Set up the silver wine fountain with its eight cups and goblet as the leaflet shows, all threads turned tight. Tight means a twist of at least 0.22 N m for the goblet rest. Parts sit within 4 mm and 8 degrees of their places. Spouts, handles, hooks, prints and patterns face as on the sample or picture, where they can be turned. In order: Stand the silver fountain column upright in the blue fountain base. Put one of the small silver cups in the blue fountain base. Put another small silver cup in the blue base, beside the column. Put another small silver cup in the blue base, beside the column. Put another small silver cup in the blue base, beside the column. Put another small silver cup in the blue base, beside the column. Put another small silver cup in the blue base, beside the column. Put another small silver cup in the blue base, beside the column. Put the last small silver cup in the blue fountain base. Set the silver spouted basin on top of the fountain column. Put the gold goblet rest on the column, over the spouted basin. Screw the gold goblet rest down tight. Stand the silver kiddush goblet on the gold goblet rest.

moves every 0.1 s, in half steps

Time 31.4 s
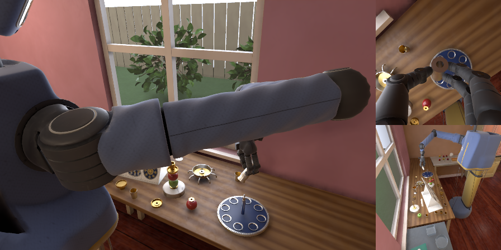C527 R563674481514599504530500405025t500475676i515526678m485521677e584551384

R478464463509476469500e504478472
R478464463509476469500
R480466461511478471500
R481466463514478471500
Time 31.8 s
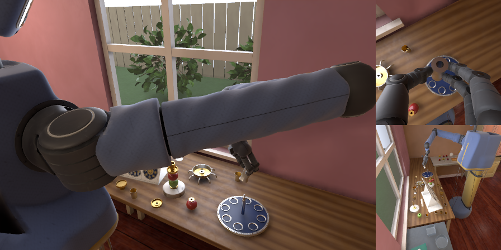C527 R560667474534593517545499411025t500475676i515526678m485521677e585547378

R480468461515478472500
R480470461515478472500
R483476461518478472500
R483486461519476474500
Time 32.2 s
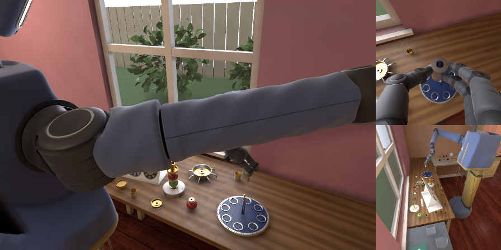C527 R557662466547581534559499420025t500475676i515526678m485521677e586547370

R481498463519476474500
R483514464519478476500e512566406
R484530468517482481500e509582381
R488544476513488488500
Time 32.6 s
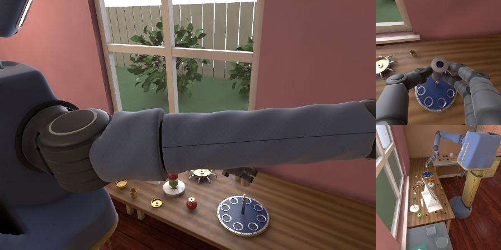C527 R555665461552569549570499428025t500475676i515526678m485521677e588558354

R492550486509494492500
R494540494
R494522500
R491506503
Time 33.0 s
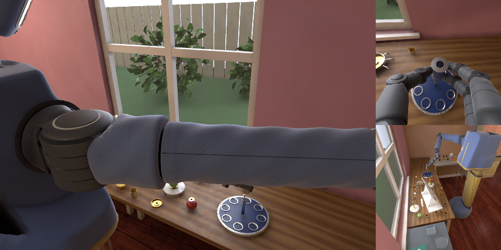C527 R555674459554565553571498430025t500476676i515526678m485521677e588568343

R491500503
hold
hold
hold
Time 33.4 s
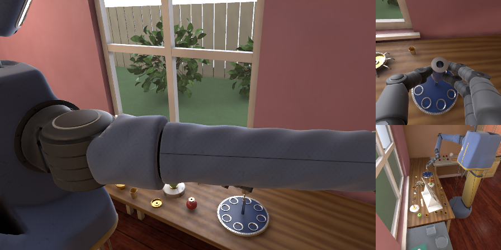C527 R555674459553566553571499430025t500476676i515526678m485521677e587569341

R493500507493498507500
R491506508486500511500
R493514507487500510500
R497520503
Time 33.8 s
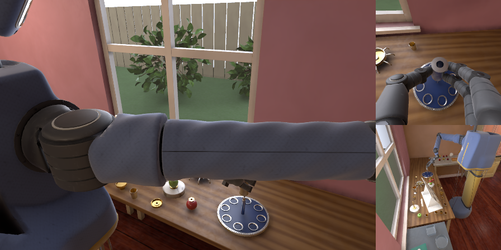C527 R554677460549572549572498431025t500476676i515526678m485521677e588567347

R497522497497502500500
R496522496
R494526500e502514496
R496530501e500516489
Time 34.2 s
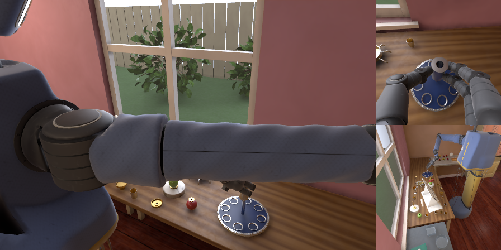C527 R554683459550572548571497430025t500476676i515526678m485521677e588570349

R494540500e500522486
R494554500e499530484
R494562500e499532484
R494560500
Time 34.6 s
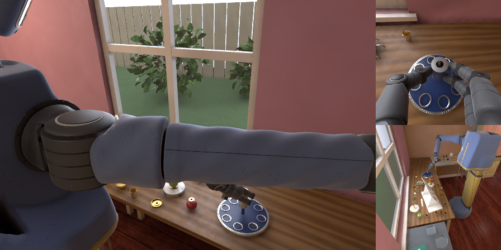C527 R555696459550572548571497430025t500476676i515526678m485522677e588575349

R494556500e495536483
R493548501e494544476
R494534500
R494520500
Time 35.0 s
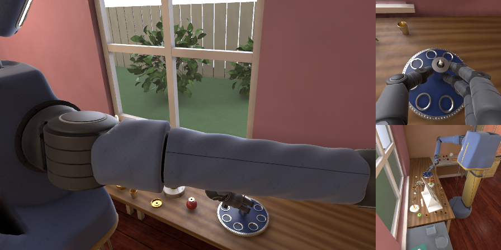C527 R555705459550572548571497430025t500477676i515527678m485522678e587583348

R493508501
R494502503t500512496i500483495m500489497
hold
hold
Rt500506498i500491497m500494498
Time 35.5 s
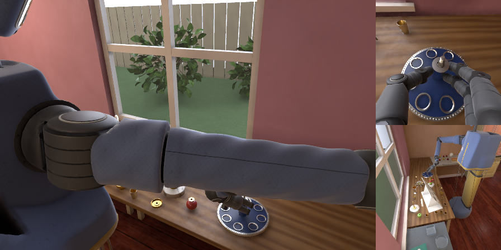C527 R554706459550572548571497430025t500477676i515528678m485522678e587583348

Rt500501500i500499500m500500499
Rt500498500i500501500m500502500
Rt500497500i500502500m500503500
Rt500496500i500503500m500504500
Rt500492500i500506499m500509500
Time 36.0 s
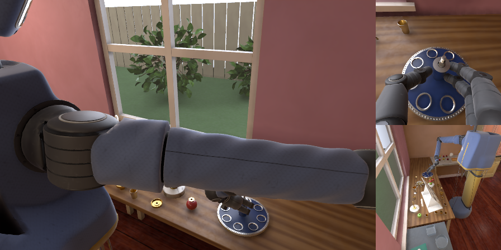C527 R554707460550572548572498430032t500474676i515531679m485525678e587583348

Rt500492500i500506499m500509500
Ri500503499m500506500
Rt500497501i500499500
hold
hold
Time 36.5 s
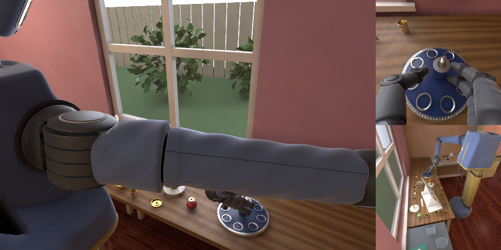C527 R554706460549572548572498430046t500466677i515534678m485533678e587583348

Rt500499500
Ri500499500
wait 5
R499496501
hold
hold
hold
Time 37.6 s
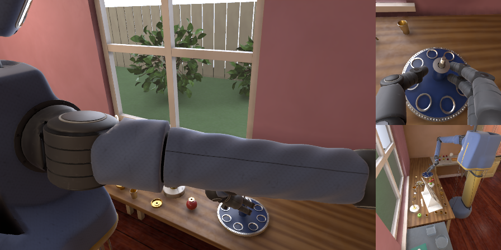C527 R554706460549572548572498430046t500465677i515534678m485533678e587583348

R494482497
R490466493
R485450490
R476446487499496501500
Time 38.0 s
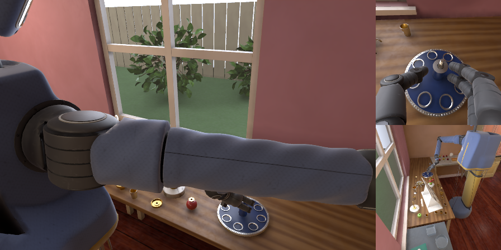C527 R553701458549572548572498430046t500465677i515534678m485533678e587582345

R461448488497488503500
R440458486497480506500
R418478489497474506500
R407498492496472507500e499502487
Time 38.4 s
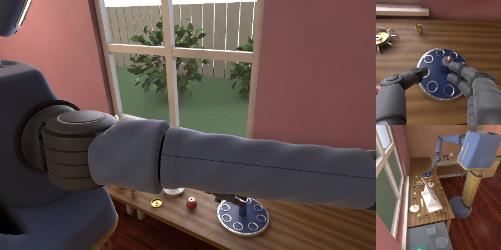C527 R542693456541574553580499440046t500465677i515534678m485533678e587579340

R415508495497478506500e498506504
R432508498498486504500e498512507
R455506496499492501500
R472502496
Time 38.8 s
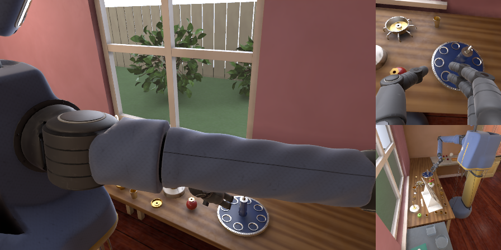C527 R527695455532576556587500450046t500465677i515534678m485533678e587581343

R486498497
hold
hold
hold
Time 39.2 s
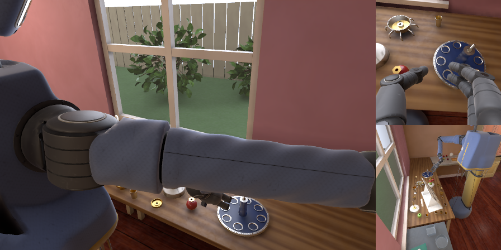C527 R526695455532576556587500450046t500465677i515534678m485533678e587582344

B500502500
B498508500
B496517500
B494526500
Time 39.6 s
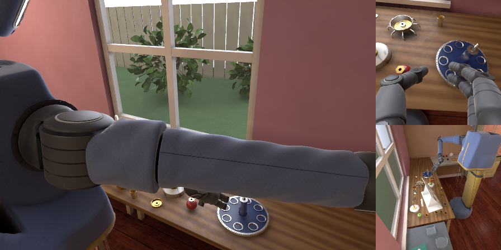C527 R522696456532577556587500450046t500465677i515534678m485533678e583582345

B492535500
B489544500
B488551500
B487557500
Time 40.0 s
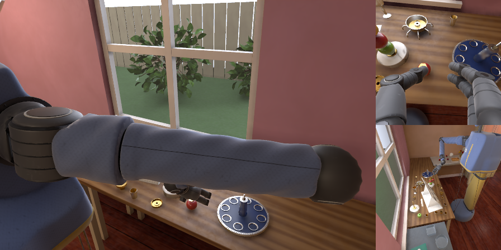C527 R506695462532576556587500450046t500465677i515534678m485533678e567582351

B485562500
B484566500
B484569500
B483571500
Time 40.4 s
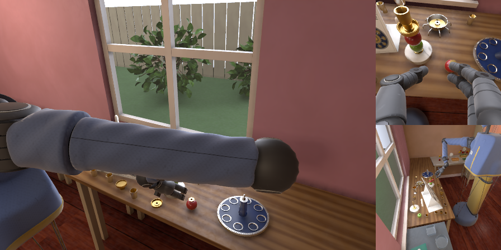C527 R476695472532576556587500450046t500465677i515534678m485533678e540582360

B483571500
B484569501
B484567501
B485563500
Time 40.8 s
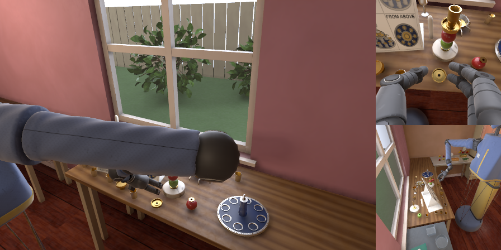C527 R448695481532577556587500450046t500465677i515534678m485533678e512582369

B486558500
B488552500
B489546500
B491538500
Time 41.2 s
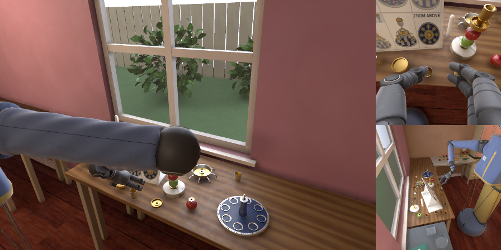C527 R427695488532577556587500450046t500465677i515534678m485533678e490582376

R497498500 B493529500
B496520500
B498510500
hold
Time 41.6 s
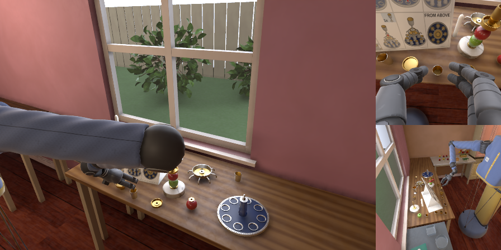C527 R420695491532577556587500450046t500465677i515534678m485533678e481582379

hold
hold
hold
R494498503
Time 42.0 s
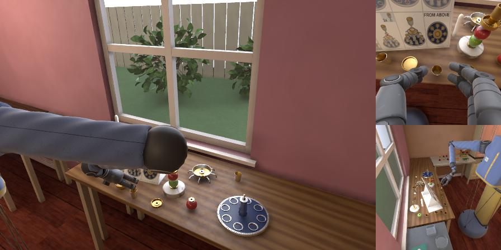C527 R421695490532576556587500450046t500465677i515534678m485533678e482582379

R498512507
R503528509500502500500
R505540511
R505546511
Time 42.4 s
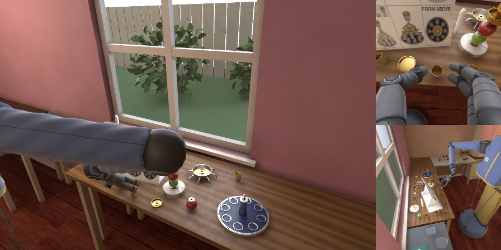C527 R422702492533577555586500449046t500465677i515534678m485533678e481585381

R504550510
R501548510
R501546510e497520517
R503544509
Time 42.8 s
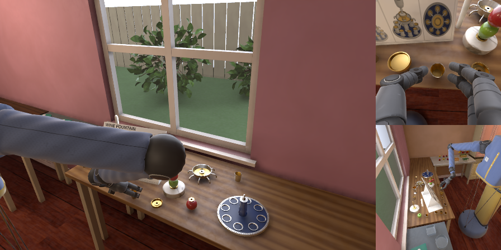C527 R423713495532577555586500450046t500465677i515534678m485533678e480591385

R501532507
R500518503
R499508501
hold
